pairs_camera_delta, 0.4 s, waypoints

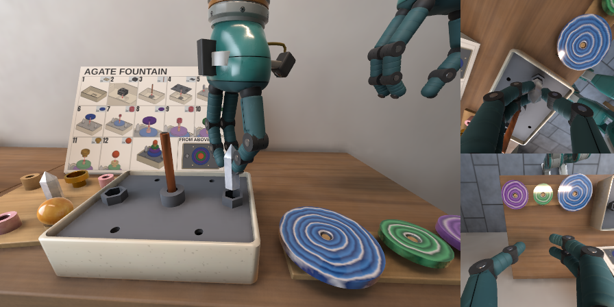R 256 -95 249, -1 94 35, -100 -1 1, 37, tips 0 -28 145, 12 27 146, -12 27 146. L 5 7 236, -2 92 39, 47 36 -81, 9, tips 0 12 144, 12 -12 146, -12 -15 146. Base. Head -9 21. Camera 210, 0 -94 -35

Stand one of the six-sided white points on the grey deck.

R: position x=+0 y=+0 z=+0 grip=-1 thumb thumb_x=+0 thumb_y=+1 thumb_z=+0 index index_x=+0 index_y=-2 index_z=+0 middle middle_x=+0 middle_y=+0 middle_z=+0 | L: position x=+1 y=+11 z=+3 rotation rx=+0.0 ry=-2.5 rz=+1.1 grip=-9 thumb thumb_x=+0 thumb_y=-22 thumb_z=-12 index index_x=+0 index_y=+17 index_z=-8 middle middle_x=+0 middle_y=+23 middle_z=-11 | base forward=-1 left=+0 turn_left=+0.0
